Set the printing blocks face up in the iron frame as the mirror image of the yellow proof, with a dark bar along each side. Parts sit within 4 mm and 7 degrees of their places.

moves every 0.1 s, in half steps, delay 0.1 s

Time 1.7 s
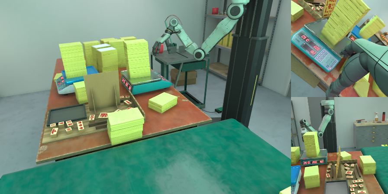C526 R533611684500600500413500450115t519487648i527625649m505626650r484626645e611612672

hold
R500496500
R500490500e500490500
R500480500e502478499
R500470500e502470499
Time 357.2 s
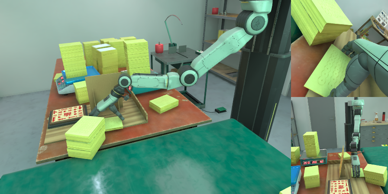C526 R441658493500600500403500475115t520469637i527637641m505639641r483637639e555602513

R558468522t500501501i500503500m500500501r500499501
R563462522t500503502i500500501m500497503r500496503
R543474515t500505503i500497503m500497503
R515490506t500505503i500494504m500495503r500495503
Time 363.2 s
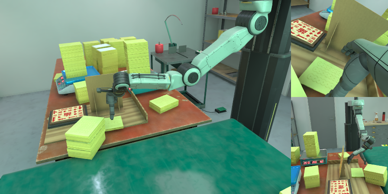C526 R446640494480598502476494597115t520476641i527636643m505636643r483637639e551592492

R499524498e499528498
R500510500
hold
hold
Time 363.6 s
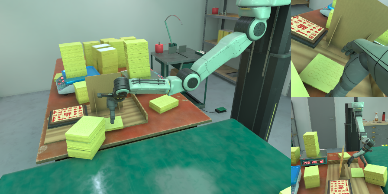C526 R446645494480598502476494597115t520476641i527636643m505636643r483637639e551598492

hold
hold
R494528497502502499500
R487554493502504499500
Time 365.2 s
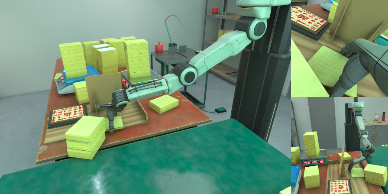C526 R444660493480598502478493597115t520481645i527630647m505630648r484630643e546589490

Rt500506503i500492503m500494502r500494501
Ri500493502m500494501r500494501
Rt500504502i500495501r500495500
R499502498t500501500i500501500m500495500r500495500
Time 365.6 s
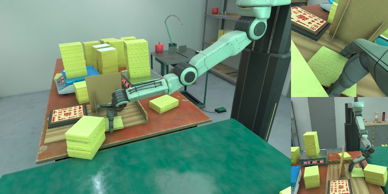C526 R444659493480598503478493597115t519486647i527622650m505626649r484623645e546589490

Rr500499500
Rt500501500m500494500r500501500
Rm500494501
Rm500494501
Rt500508503i500497501m500498501r500499500
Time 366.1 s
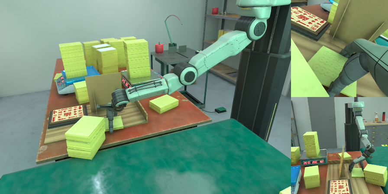C526 R444659493480598503478493597115t519484646i527624650m505622649r483623645e546589490

Rt500513504i500495502m500497501r500498500
Rt500516504i500492502m500495500
Ri500492502m500493500r500496501
Rm500493501
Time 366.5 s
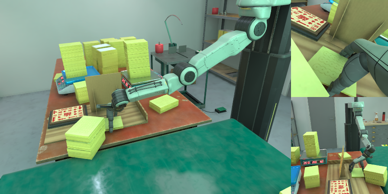C526 R444659493480598503478493597113t520490648i527621650m505622649r484622645e546589490

Rr500496501
Rr500498500
hold
R502502499
R507494501t499511503i500495501m500494500r500498500
R516484505
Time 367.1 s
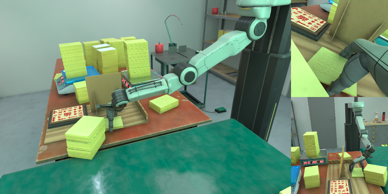C526 R444659493480598503478492597107t519492649i527618651m505619650r484619646e546589490

R524474510
R529468511i500498500m500498500r500498500
R534468511
R542468513t501511502i500498500m500498500r500497500
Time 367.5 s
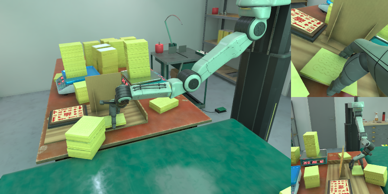C526 R449654495480598502478493597105t518492649i527616652m505617650r484618645e553600492

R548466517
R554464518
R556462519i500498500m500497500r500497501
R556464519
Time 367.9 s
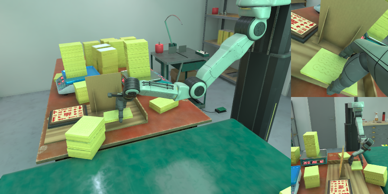C526 R459646498480598502478493597103t519494649i527615652m505616650r484616645e561612495

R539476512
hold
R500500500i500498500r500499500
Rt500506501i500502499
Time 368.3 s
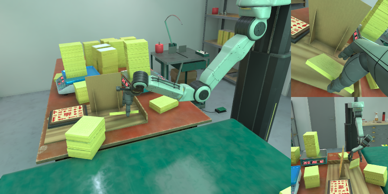C526 R468641501479598502478493597092t520501651i527610653m505614650r484614646e567617497

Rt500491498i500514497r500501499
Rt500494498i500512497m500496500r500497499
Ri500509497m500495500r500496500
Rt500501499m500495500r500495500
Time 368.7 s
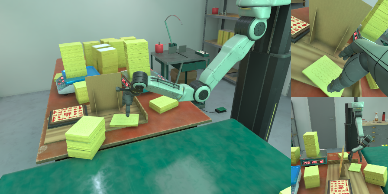C526 R468641501480598502478493597098t520498650i527616652m505613650r484614645e567617497

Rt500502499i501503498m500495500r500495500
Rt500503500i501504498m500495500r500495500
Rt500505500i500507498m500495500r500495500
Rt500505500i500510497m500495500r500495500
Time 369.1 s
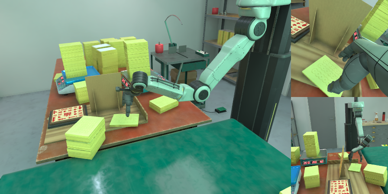C526 R468641501480598502478493597091t520500649i527613652m505606650r484607645e567617497

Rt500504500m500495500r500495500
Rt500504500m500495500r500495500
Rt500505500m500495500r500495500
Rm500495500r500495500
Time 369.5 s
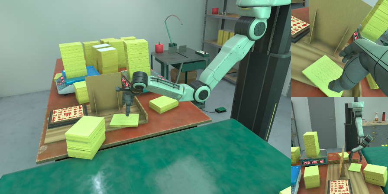C526 R468641501480598502478493597085t520505649i527618651m505600650r484601645e567617497

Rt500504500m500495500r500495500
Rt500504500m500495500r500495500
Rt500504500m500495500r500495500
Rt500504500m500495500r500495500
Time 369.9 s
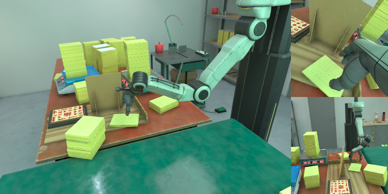C526 R468641501480598502478493597076t520510649i527618651m506593650r484594645e567617497

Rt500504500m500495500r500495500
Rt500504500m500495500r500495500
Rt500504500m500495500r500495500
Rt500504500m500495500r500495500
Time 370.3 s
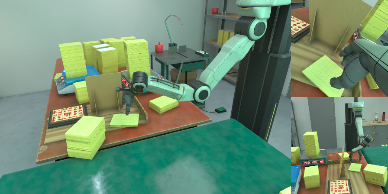C526 R468641501480598502478493597068t520515649i527618651m506587650r484588645e567617497

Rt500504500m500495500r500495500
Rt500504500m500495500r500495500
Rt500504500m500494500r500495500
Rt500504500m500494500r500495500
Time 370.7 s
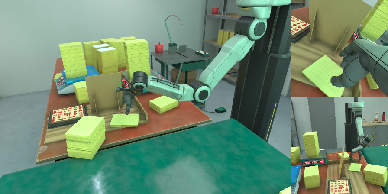C526 R468641501480598502478493597060t520520649i527618651m506580650r484581645e567617497

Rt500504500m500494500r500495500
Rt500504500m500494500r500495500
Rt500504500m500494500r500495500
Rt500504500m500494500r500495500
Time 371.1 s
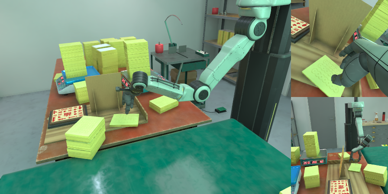C526 R468641501480598502478493597052t520525649i527618651m506572650r484575645e567617497

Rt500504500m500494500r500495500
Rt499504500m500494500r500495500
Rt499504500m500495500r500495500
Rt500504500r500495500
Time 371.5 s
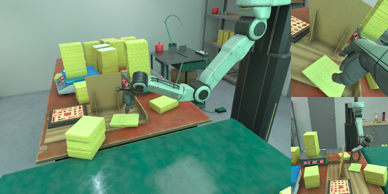C526 R468641501480598502478493597043t520529649i527618651m506565650r484569646e567617497

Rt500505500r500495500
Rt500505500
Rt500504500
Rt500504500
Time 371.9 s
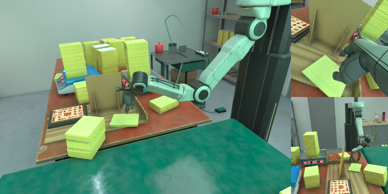C526 R468641501480598502478493597036t519535649i527618651m506562650r484563646e567617497

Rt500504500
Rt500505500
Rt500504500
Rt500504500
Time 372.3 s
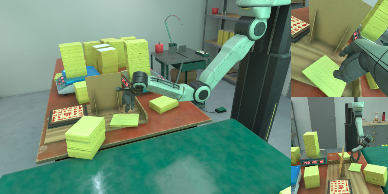C526 R468641501480598502478493597031t520540649i527618651m506562650r484562646e567617497

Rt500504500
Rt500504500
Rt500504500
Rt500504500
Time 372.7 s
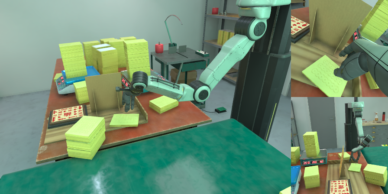C526 R468641501480598502478493597026t520545649i527618651m506562650r484562646e567617497

Rt500504500
Rt499500501m499501500
Rt499485503i501506499m499512503r501495495
Rt499463503i503506498m500531504r503482477
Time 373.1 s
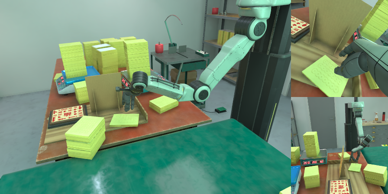C526 R468641501480598502478493597022t520549649i527618651m505562650r484562646e567617497

Rt500453500i503505499m502551501r503481453
Rt502464498m503548497r501494446
Rt501471495i501501500r500503465
Rt500484496m502514497r500504486
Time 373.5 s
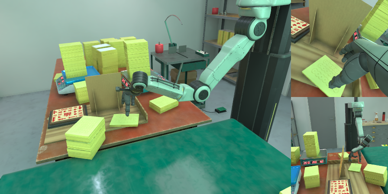C526 R468641501480598502478493597097t520503651i530625649m507612653r487542597e567617497

Rr500502495
Rr500502496
R496508500500506496500
R489522501500514488500
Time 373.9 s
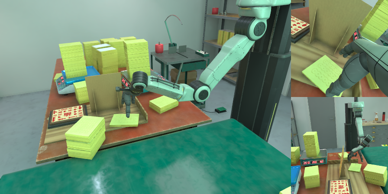C526 R468641501480598502478493597115t520488648i530625649m508626650r487548581e567617497

R487532501502520483500
R487534501502522483500
R487530501498522485500
R489526501498520488500
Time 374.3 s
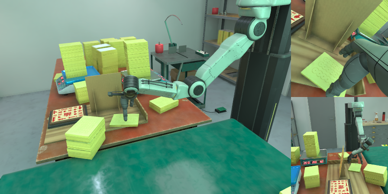C526 R465647501491599505491494599115t519487647i530625649m508626650r487548580e558608494

R492520502499514489500
R497510502499508494500
hold
hold
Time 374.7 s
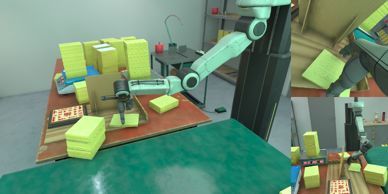C526 R464652501500600505502495600115t519487647i530625649m508626650r487548580e550597493

hold
R499512498501500497500
R499524498500500496500
R499524498
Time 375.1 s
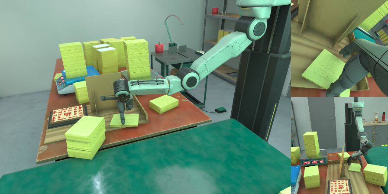C526 R464653501501600505502495600115t519487647i530625649m508626650r487548580e549596493

R501520502
R501516502
R500514500
R499512498
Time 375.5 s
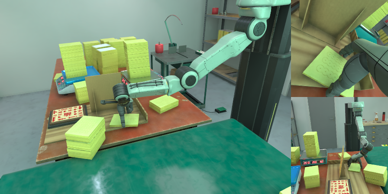C526 R464658501502600505502495600115t519487647i530625649m508626650r487548580e549595493

R500510500
R500504500
Rt500505502m500498500
Rm500495500
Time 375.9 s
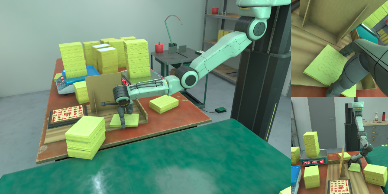C526 R464659501502600505502495600115t519487647i530626649m509626650r487548580e548595493

hold
Rm500501500
Rt500508502i500497501m500499500
Rt500511503i500495502m500497501r500500497
R500502500t500513503i500494502m500494501r500500496
hold
